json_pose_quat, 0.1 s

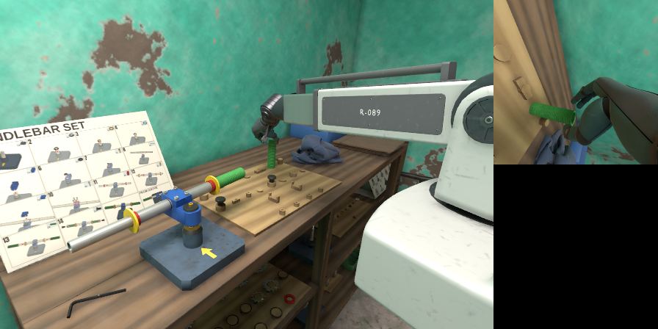R 773 -158 126, 17 -69 -71, 97 25 0, 43, tips 15 19 122, 24 76 123, 6 76 123, -9 31 78, -18 32 70. Base. Camera -58 510 433, 77 -53 -36, -56 -83 2
{"arm": {"position": [0.773, -0.158, 0.126], "rotation": [0.301, 0.567, 0.730, -0.236], "gripper": 0.043, "thumb": [0.015, 0.019, 0.122], "index": [0.024, 0.076, 0.123], "middle": [0.006, 0.076, 0.123], "ring": [-0.009, 0.031, 0.078], "little": [-0.018, 0.032, 0.070]}, "base": [0.000, 0.000, 0.000]}

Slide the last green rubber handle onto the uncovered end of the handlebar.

{"arm": {"position": [0.774, -0.162, 0.120], "index": [0.024, 0.077, 0.123]}}
